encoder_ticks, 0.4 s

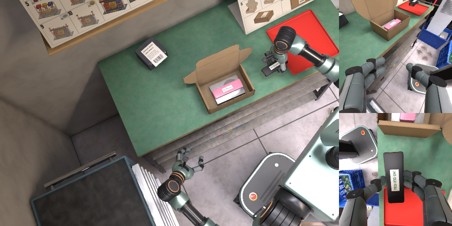R joints 6 30 110 38 -112 33, 429 -342 945, -1 8 -100, 94 -35 -4, 35, tips 0 -28 145, 12 24 147, -12 25 147. L joints 3 31 103 79 -87 21, 459 207 977, 13 -75 -64, -98 -17 0, 46, tips 0 32 145, 12 -30 147, -12 -31 147. Torso joints 801. Base. Camera 209 355 2571, 27 -14 -95, -77 -62 -13
2120,2395,3294,2483,770,2421,35,0,-28,145,12,24,147,-12,25,147,2083,2403,3215,2953,1062,2290,46,0,32,145,12,-30,147,-12,-31,147,801,0,0,2048

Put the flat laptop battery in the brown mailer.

2181,2151,3274,2238,760,2376,21,0,-18,143,12,16,145,-12,16,144,2082,2404,3214,2953,1063,2289,46,0,32,145,12,-31,147,-12,-31,147,801,0,0,2048
